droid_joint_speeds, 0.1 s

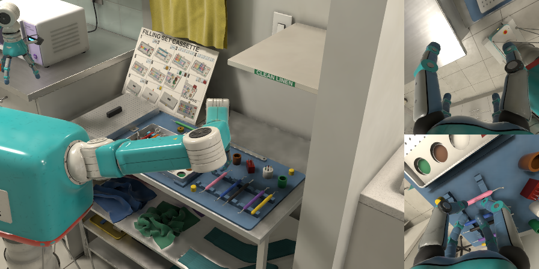R joints 81 113 -80 114 -74 78 -68, 359 -512 827, 0 1 -100, -7 -100 -1, 23, tips 0 -18 123, 19 0 123, 0 19 123, -19 0 123. L joints 100 69 -50 106 -65 114 -22, 410 249 1010, 0 0 -100, 0 -100 0, 126, tips 0 73 123, 73 0 123, 0 -73 123, -73 0 123. Torso joints 266. Base. Camera -861 -922 1789, 78 29 -55, 35 -94 0

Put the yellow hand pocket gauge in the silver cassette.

[-0.24, 0.38, -0.15, -0.50, 0.22, -0.17, 0.67, 0.81, 0.000, 0.000, 0.000, 0.000, 0.000, 0.000, 0.000, 0.000, 0.000, 0.000, 0.000, 0.000, 0.00, 0.00, 0.00, 0.00, 0.00, 0.00, 0.00, 0.00, 0.000, 0.000, 0.000, 0.000, 0.000, 0.000, 0.000, 0.000, 0.000, 0.000, 0.000, 0.000, 0.000, 0.000, 0.000, 0.00]
